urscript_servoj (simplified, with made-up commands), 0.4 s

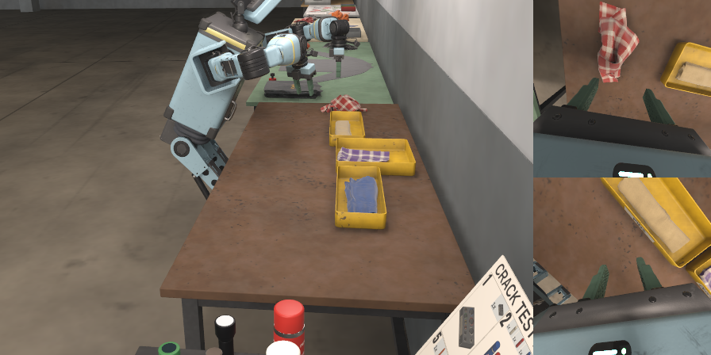R joints 135 61 -94 131 -78 76 11, 402 -193 191, 17 26 -95, 86 -50 1, 50. L joints 125 36 -86 91 97 -99 56, 539 190 195, 1 0 -100, 0 -100 0, 79. Torso joints 417. Base. Camera 516 -2440 701, -11 92 -37, 99 12 -1
right: servoj([2.3609, 1.0579, -1.6420, 2.2903, -1.3658, 1.3260, 0.1948])
right: rq_move(139)
left: servoj([2.1766, 0.6281, -1.4937, 1.5907, 1.6960, -1.7356, 0.9761])
left: rq_move(72)
set_torso([0.417])
set_base([0.000, 0.000, 0.0000])

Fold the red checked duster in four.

right: servoj([2.3605, 1.0596, -1.6421, 2.2903, -1.3656, 1.3256, 0.1931])
left: servoj([2.1769, 0.6268, -1.4940, 1.5901, 1.6960, -1.7360, 0.9769])
set_base([0.000, 0.008, -0.0002])
